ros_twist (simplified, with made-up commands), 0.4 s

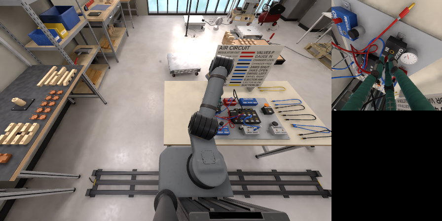R 546 -281 79, -21 -45 -87, 38 78 -50, 15. Base. Head 0 57. Camera 11 168 841, 54 0 -84, 0 -100 0

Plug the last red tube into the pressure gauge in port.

twist: {linear: {x: -0.001, y: 0.000, z: 0.016}, angular: {x: 0.00, y: 0.00, z: 0.00}}
gripper: {position: 0.000}
cmd_vel: {linear: {x: 0.000, y: 0.000}, angular: {z: 0.000}}
head: {pan: 0.00, tilt: 0.00}
